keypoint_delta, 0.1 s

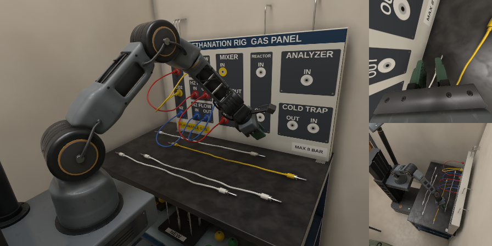R 247 368 806, 61 75 25, -11 39 -91, 22. Base. Camera 485, -3 35 94, 100 10 0

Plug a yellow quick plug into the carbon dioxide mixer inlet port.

R500509504517502463508494462 B500500500
